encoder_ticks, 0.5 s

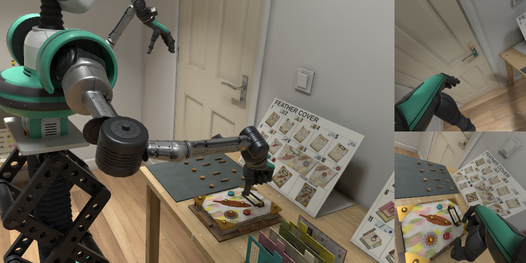R joints -25 70 24 94 96 -56 -42, 412 -485 114, -1 -1 -100, 86 50 -1, 23, tips 16 20 106, 16 74 108, 7 44 74, -10 41 66, -22 39 60. L joints 59 30 -14 103 36 -112 20, 537 259 382, 0 0 -100, -100 0 0, 96, tips 15 12 123, 21 -106 124, 4 -106 125, -13 -107 122, -28 -104 102. Torso joints 321. Base. Camera -260 -1100 651, 56 74 -38, 81 -58 7
1759,2844,2317,3121,3136,1409,1566,23,16,20,106,16,74,108,7,44,74,-10,41,66,-22,39,60,2714,2394,1893,3218,2455,774,2270,96,15,12,123,21,-106,124,4,-106,125,-13,-107,122,-28,-104,102,321,0,0,2048

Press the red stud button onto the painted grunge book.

1649,2788,2497,3289,2882,1383,2014,23,16,20,106,16,74,108,7,44,74,-10,41,66,-22,39,60,2715,2394,1893,3217,2455,774,2270,96,15,12,123,21,-106,124,4,-106,125,-13,-107,122,-28,-104,102,321,0,0,2048
